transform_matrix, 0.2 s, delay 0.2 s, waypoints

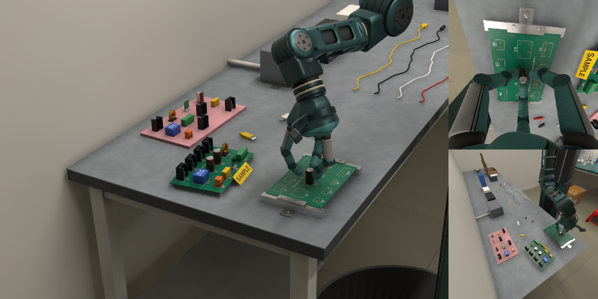R 212 284 55, 4 -5 -100, 76 -64 6, 25, tips 0 -21 152, 18 10 153, -18 10 152. Base. Camera -13 1522 763, 27 -84 -47, -96 -29 -4
matrix: 0.646 0.762 0.043 0.212 0.763 -0.645 -0.048 0.284 -0.009 0.063 -0.998 0.055; gripper: 0.025; thumb: 0.000 -0.021 0.152; index: 0.018 0.010 0.153; middle: -0.018 0.010 0.152
base: 0.000 0.000 0.000

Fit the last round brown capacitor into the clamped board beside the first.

matrix: 0.461 0.880 0.116 0.250 0.882 -0.468 0.051 0.264 0.099 0.079 -0.992 0.095; gripper: 0.026; thumb: 0.000 -0.022 0.152; index: 0.018 0.011 0.153; middle: -0.019 0.011 0.152
base: 0.000 0.000 -0.001
